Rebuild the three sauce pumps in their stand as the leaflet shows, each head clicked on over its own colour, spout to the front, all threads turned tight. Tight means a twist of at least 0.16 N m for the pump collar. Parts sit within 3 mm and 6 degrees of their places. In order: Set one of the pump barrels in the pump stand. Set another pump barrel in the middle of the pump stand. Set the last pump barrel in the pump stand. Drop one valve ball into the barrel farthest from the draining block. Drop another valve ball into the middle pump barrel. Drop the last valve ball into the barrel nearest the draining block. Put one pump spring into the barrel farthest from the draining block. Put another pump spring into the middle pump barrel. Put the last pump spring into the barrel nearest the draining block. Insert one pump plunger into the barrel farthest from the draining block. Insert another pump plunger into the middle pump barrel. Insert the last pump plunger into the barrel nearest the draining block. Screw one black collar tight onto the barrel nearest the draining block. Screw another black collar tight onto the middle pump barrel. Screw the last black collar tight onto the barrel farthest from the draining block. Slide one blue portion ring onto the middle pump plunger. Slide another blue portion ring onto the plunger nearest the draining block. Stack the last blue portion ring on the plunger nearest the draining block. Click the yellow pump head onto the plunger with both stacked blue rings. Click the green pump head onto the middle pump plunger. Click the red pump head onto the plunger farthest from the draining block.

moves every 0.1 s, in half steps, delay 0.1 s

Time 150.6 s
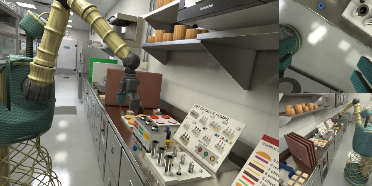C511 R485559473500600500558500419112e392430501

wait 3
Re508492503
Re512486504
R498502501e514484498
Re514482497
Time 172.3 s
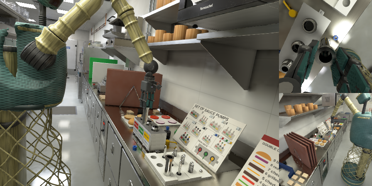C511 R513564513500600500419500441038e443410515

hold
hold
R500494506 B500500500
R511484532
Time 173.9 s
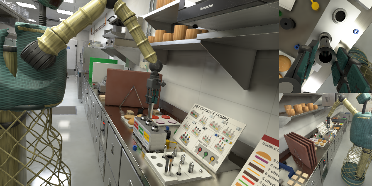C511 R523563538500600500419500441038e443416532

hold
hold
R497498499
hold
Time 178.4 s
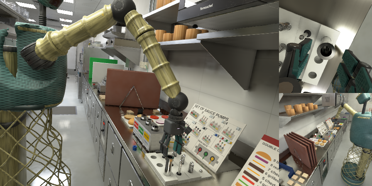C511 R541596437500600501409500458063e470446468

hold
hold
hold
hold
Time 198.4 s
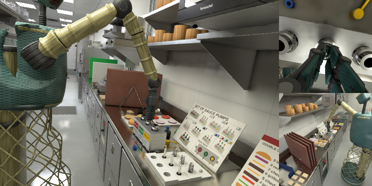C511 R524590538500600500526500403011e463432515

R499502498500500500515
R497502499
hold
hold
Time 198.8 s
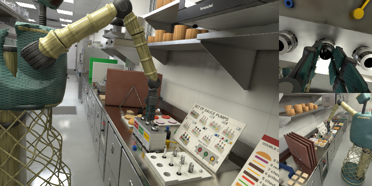C511 R523591538500600500526500403026e463432515

hold
hold
hold
hold
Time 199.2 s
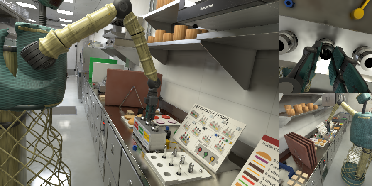C511 R523591538500600500526500403026e463432515

hold
hold
R518482482
R537464459
R554470437e508500439
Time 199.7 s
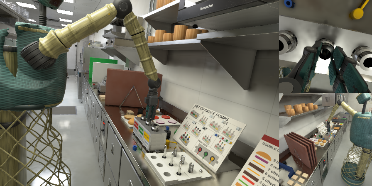C511 R525589537500600500526500403026e463432514

R566488424e520518432
R573502419
R574508421500500500503
R571510420
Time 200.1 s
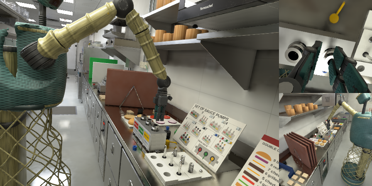C511 R538586521500600500526501403026e467434500

R570510418
R568516418
R569522420
R567532419
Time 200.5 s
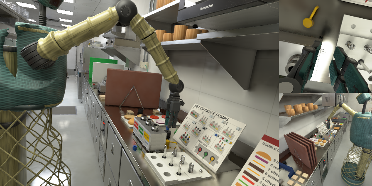C511 R554588503499600501526501403029e473444488

R561540421499500498503
R556544419
R555546417
R556546419
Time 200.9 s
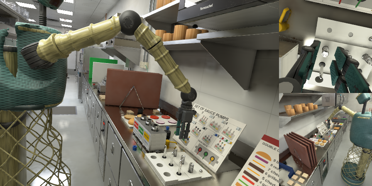C511 R568596485499600500526501403032e479459478

R557546421
R555548422
R553552423
R549562429
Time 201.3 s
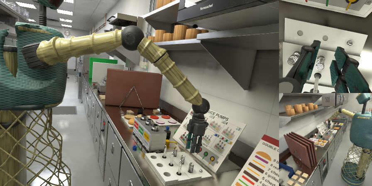C511 R580607468499600500526501403032e484478470

R542570440
R526568468
R507558491
R499530503
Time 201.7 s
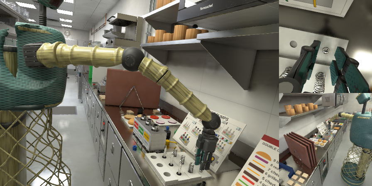C511 R589621455498600501526501403032e487501466

R498508505
hold
hold
hold
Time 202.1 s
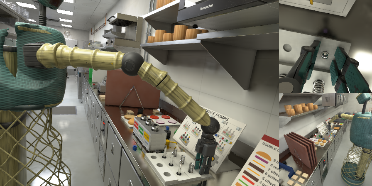C511 R588625455499600500526500403032e487505467

hold
hold
R499496503
hold
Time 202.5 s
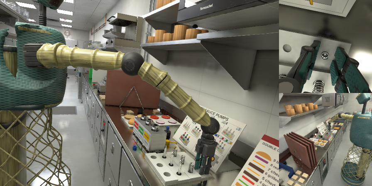C511 R589625455500600500526500403032e487505467

hold
hold
R496500502
R496502502500500500468
R496502502
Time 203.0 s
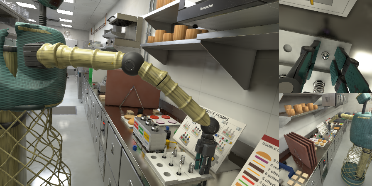C511 R588625455500600500526500403032e487504467

hold
R499500503
hold
hold
R493468509
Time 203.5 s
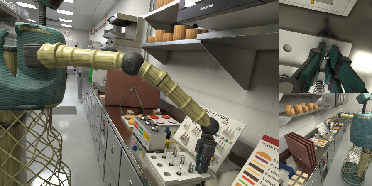C511 R588626455500600500526500403011e487505467

R482436520
R466422538
R446428554
R439436563498500501500
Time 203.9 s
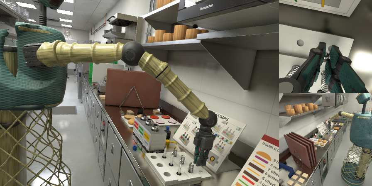C511 R584616459500600501526501403011e486490467

R436444567
R433450570e476408521
R432452571e476416525
R432454571
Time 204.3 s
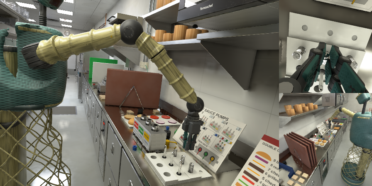C511 R571603473501600500526500403011e480466471

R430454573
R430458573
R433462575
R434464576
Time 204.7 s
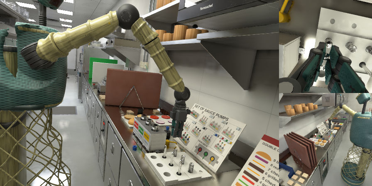C511 R556594488501600500526500403011e474449479

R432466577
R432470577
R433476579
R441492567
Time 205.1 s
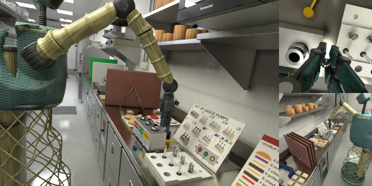C511 R542587504501600500526500403000e468436490

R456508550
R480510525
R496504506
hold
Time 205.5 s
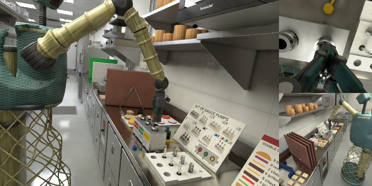C511 R532587515500600499526499403000e465432498

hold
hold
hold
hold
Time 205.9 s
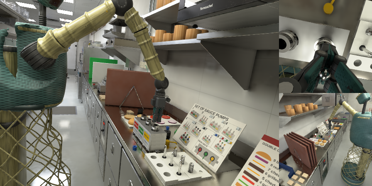C511 R532587515500600500526500403000e465432498

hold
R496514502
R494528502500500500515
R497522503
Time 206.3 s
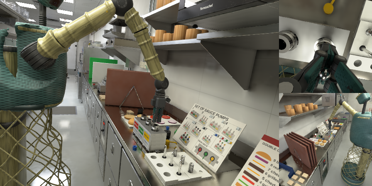C511 R532588515500600500526500403000e465432498

hold
hold
hold
hold
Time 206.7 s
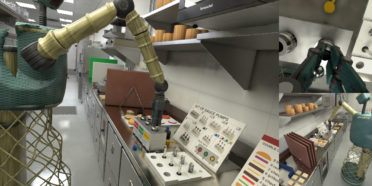C511 R532591516500600500526500403015e467434499

hold
hold
hold
hold
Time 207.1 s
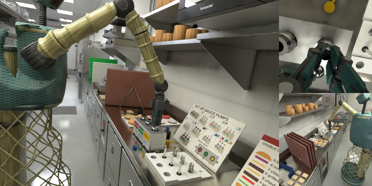C511 R532591516500600500526500403015e467434499

hold
R499500498
hold
hold
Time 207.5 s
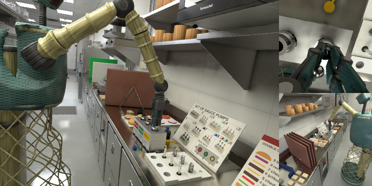C511 R532591515500600500526500403015e467434498

hold
R499498503507500501500
R499496503514500503500
R501494497519500505500
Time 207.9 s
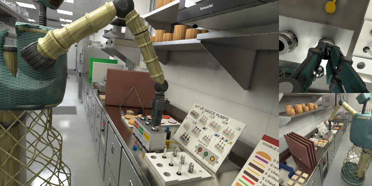C511 R532591516499600503526503403015e467434496

R500494496522500506500
R502494495524500505500
R501494497526500507500
R500496496526500507500
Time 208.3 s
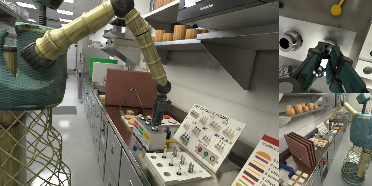C511 R532590515495598519526520405015e467438477

R501496493525500507500
R502498495515500505500
hold
R498498505
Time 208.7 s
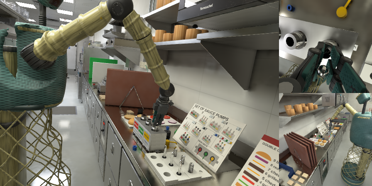C511 R533590513491594533525534409015e467445459

hold
hold
hold
hold
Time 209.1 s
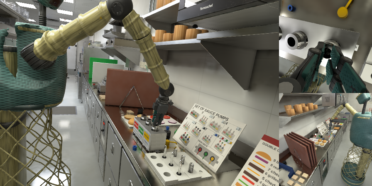C511 R532589514491594533525534409015e467445458

hold
hold
R509496511489500500509
R522496523478500500521
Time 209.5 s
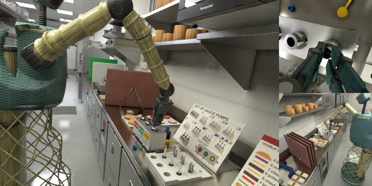C511 R532589514491594532524533409015e467445458

R531496535470498501500
R533496538466498501508
R534496536463498500500
R530498531465498499500
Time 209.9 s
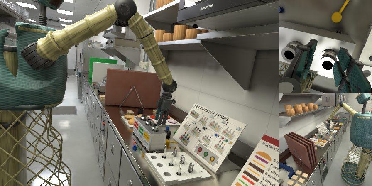C511 R539588521490599510525513404044e470441484

R521500520478498500500
hold
hold
hold
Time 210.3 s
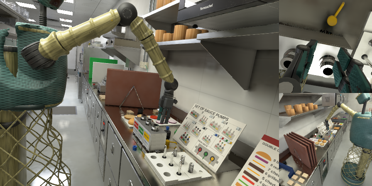C511 R543588524490599497526500403044e471442503

R517496472504500488500
R536496445504500479500
R545500419505500485500
R547512408502500495500
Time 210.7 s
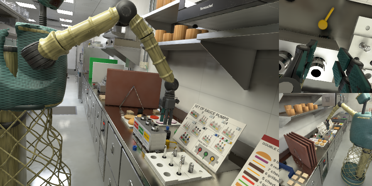C511 R548588516499600500526500403044e471441498

R544532407
R535548415
R525556419
R518560422
